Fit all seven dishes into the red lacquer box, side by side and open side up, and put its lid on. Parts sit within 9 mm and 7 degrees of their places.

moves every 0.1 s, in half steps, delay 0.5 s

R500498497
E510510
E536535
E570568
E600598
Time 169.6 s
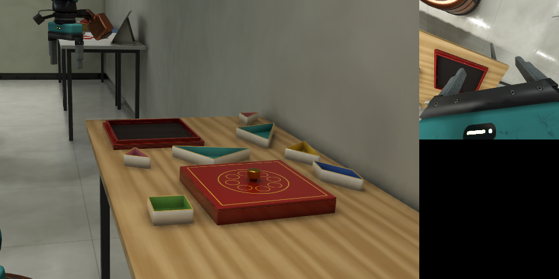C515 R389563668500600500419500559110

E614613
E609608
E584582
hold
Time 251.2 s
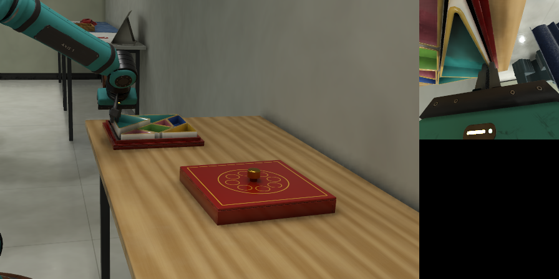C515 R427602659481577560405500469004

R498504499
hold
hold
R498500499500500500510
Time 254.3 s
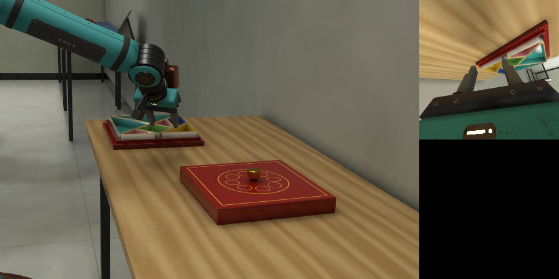C515 R474591609516577562403499526056

R618500366499546498500
R615500367499544498500
R614500369499544498500
R601502380499540499500
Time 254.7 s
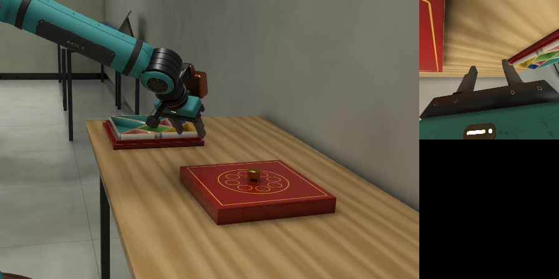C515 R493591588531576556413499549056

R585502399499534499500
R561502429498524499500
R535500456498514499500
R516498480
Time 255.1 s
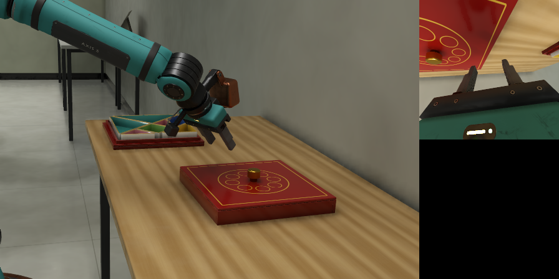C515 R513591566545576547428499569056

hold
R499498497500502500500
hold
hold
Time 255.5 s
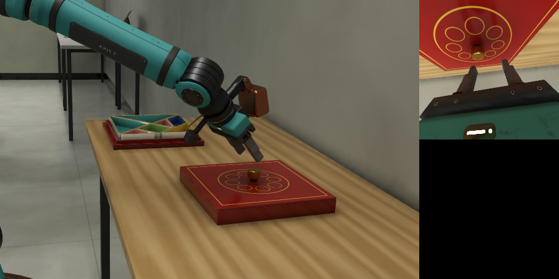C515 R528592548553576537443499582056

hold
R498512499
R498528499
R498542499
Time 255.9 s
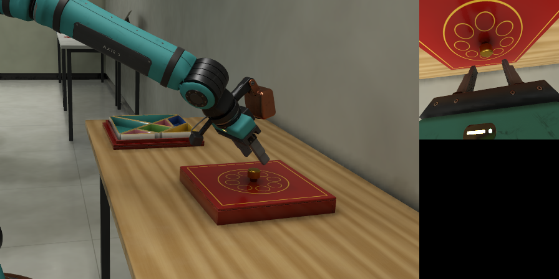C515 R530592546554576535445500584056

R498546499
R497540501
R496532500
R496518500
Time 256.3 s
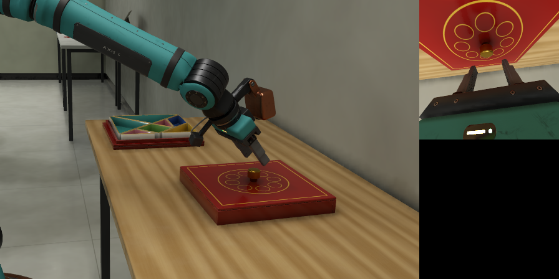C515 R530593546554576535446500584056

hold
hold
hold
R498498499500500500460
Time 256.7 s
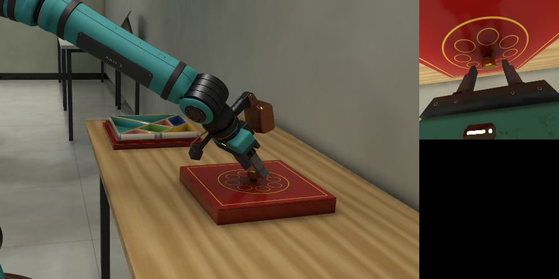C515 R531601546554576535446499584056

R498498499500500500460
R498498499500500500460
R497496501498500499467
hold
hold
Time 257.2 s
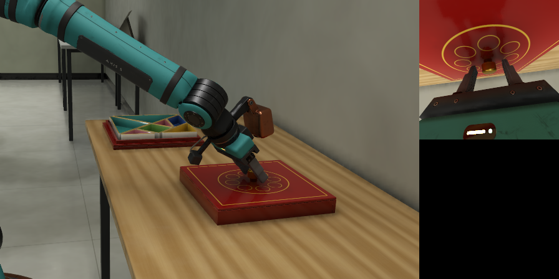C515 R530603546554576535446500584056

hold
hold
hold
hold
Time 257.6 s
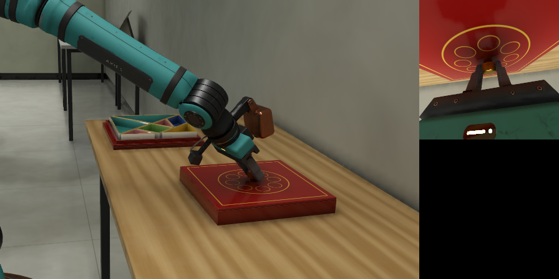C515 R530603546554577535446500584029

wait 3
R498488499
R497476501
R494450506
R487426516
R472412539
R454418568501500498500
R435438601
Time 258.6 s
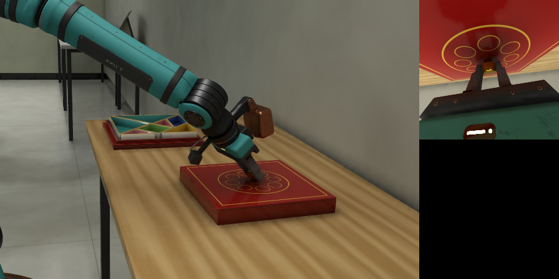C515 R530603546554577535446500584029

R421462623
R415482638
R409492643502500501500
R408496645
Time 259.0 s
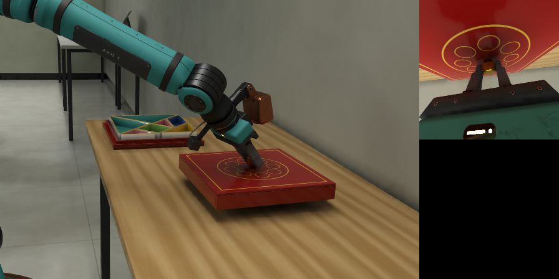C515 R529594548554577534446500584029

R408496645
R407496645501500498500
R407496645
R407496645
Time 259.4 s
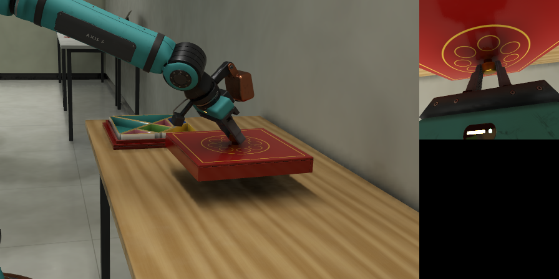C515 R518586566555576534446501584029

R408496645502500501500
R410496647
R409496646
R408496648
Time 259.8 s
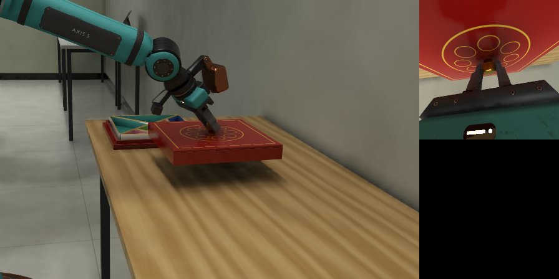C515 R503586590555577534447500585029

R408496648
R408496648502500501500
R409498646
R413500641
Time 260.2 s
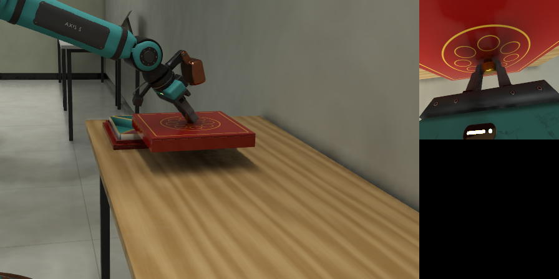C515 R488586614555577533448500586029

R418502630501500498500
R432510606
R451514578
R471514545
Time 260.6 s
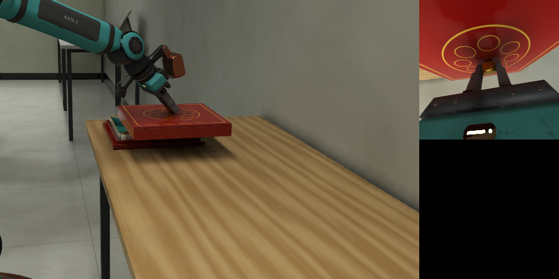C515 R474586639555577533448500586029

R485510521
R494504506
hold
hold
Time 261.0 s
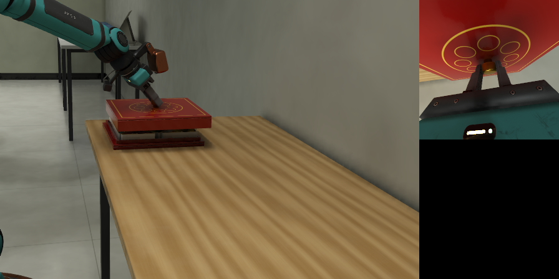C515 R460587661556576533449500586029

hold
hold
R499496497
R502498497
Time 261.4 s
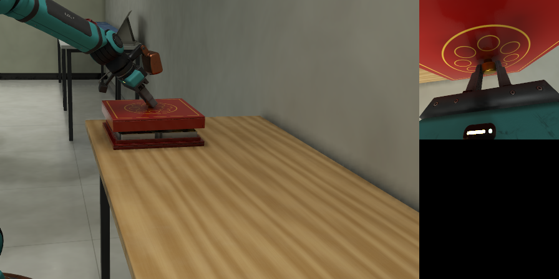C515 R456589667556576533449500586029

hold
hold
R499496497
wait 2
R499498497
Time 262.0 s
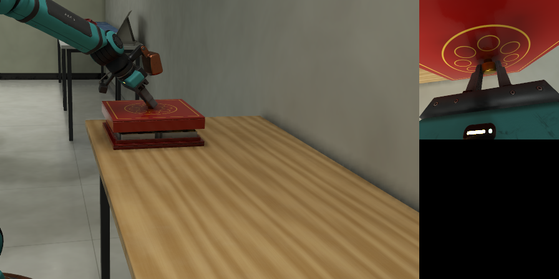C515 R457590667556576533449500586029

R499500497
R499504497499502502500
R499506497
R499508497
R499508497
R499508497
R498508499
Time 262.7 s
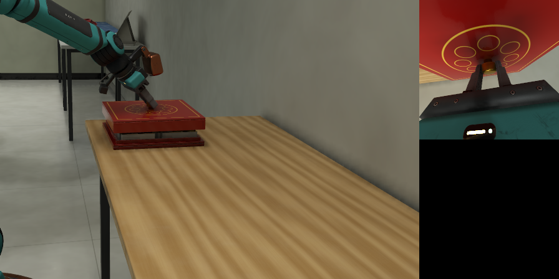C515 R457590666556576533449500586029

R498508499
R498508499
R499508497
R499508497
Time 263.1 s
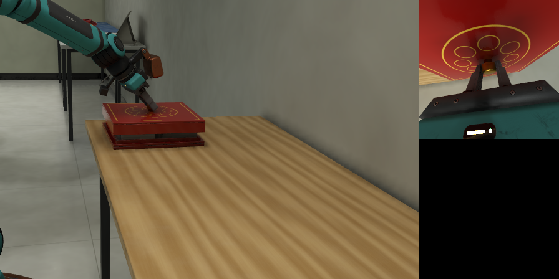C515 R457592666555577532449500586029

R499508497
R497508498
R497510498
R498510499
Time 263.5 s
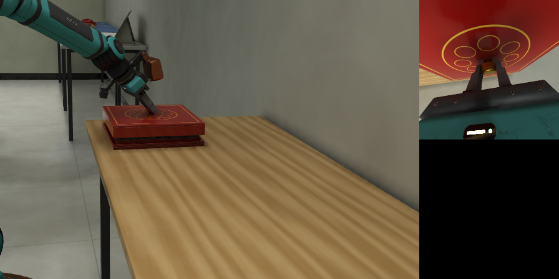C515 R457594666555577532449500586029

R499510497
R499508497
R499506497
R498502499
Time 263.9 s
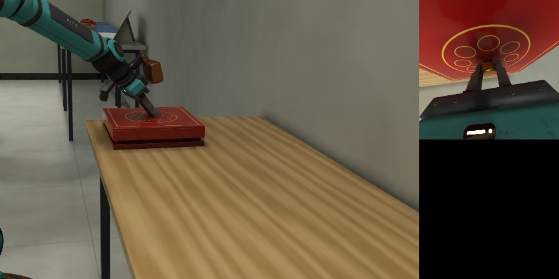C515 R457596666555577532449500586029

hold
hold
R498496499
hold
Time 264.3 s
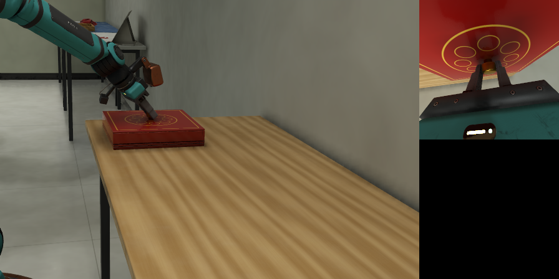C515 R457599666555577532449500586029

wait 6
R499496497500500500519
R499498497
hold
hold
hold
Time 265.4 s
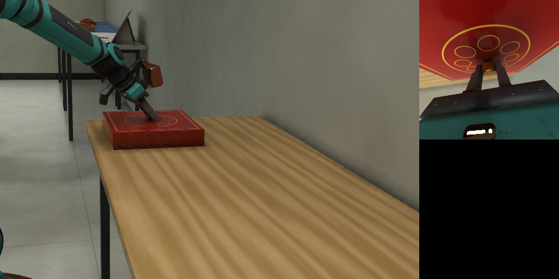C515 R457599666555577532450500586029

R498494499
R498490499501500498518
R491472495
R479448488500498500540
